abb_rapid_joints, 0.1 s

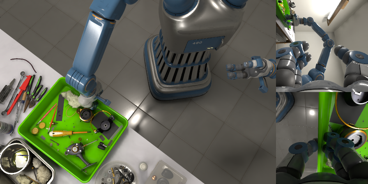R joints 30 38 -19 80 -4 49 1, 420 -547 55, 1 -1 -100, 74 -67 1, 0, tips 0 -12 115, 15 10 119, -15 10 119. L joints 47 67 49 112 52 56 41, 429 -11 213, 0 -94 34, 16 34 93, 50, tips 0 37 116, 15 -35 117, -15 -35 117. Torso joints 86. Camera 687 -402 901, -31 4 -95, 14 99 0
T_ROB_R: MoveAbsJ [29.7,37.6,-18.6,80.3,-4.1,48.9,1.0], vmax, fine, tool0;
T_ROB_R: g_MoveTo 0.0;
T_ROB_R: Set_thumb [0.0,-11.6,114.8];
T_ROB_R: Set_index [15.4,10.4,118.8];
T_ROB_R: Set_middle [-15.2,10.4,118.9];
T_ROB_L: MoveAbsJ [47.1,67.4,49.1,112.2,52.5,55.8,40.8], vmax, fine, tool0;
T_ROB_L: g_MoveTo 49.8;
T_ROB_L: Set_thumb [0.0,37.0,116.0];
T_ROB_L: Set_index [15.2,-35.4,117.4];
T_ROB_L: Set_middle [-15.2,-35.4,117.4];
Set_torso [85.9];

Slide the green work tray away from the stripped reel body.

T_ROB_R: MoveAbsJ [30.9,35.8,-18.2,83.2,-4.9,48.0,-2.4], vmax, fine, tool0;
T_ROB_R: Set_thumb [0.0,1.2,105.9];
T_ROB_R: Set_index [15.3,-1.5,111.5];
T_ROB_R: Set_middle [-15.3,-1.2,111.6];
T_ROB_L: g_MoveTo 50.3;
T_ROB_L: Set_thumb [0.0,37.2,116.1];
T_ROB_L: Set_index [15.2,-35.7,117.5];
T_ROB_L: Set_middle [-15.2,-35.7,117.5];
